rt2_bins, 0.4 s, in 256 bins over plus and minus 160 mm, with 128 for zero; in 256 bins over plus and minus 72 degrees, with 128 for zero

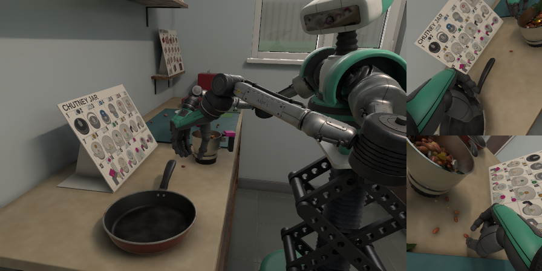R 610 -144 835, 8 -3 -100, 31 95 0, 7, tips 15 31 124, 16 62 126, 6 43 74, -10 40 66, -21 39 59. L 477 271 957, 0 0 -100, -90 43 0, 24, tips 15 -27 124, 21 -66 125, 4 -66 126, -12 -67 121, -28 -69 109. Base. Camera 342 967 1244, 15 -94 -32, -99 -17 3

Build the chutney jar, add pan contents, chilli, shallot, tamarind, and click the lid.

0 128 127 120 130 134 135 237 128 128 128 128 128 128 128 128 128 128 128 128 128 128 128 128 128 128 128 128 128 190 128 128 128 128 128 128 128 128 128 128 128 128 128 128 128 128 128 128
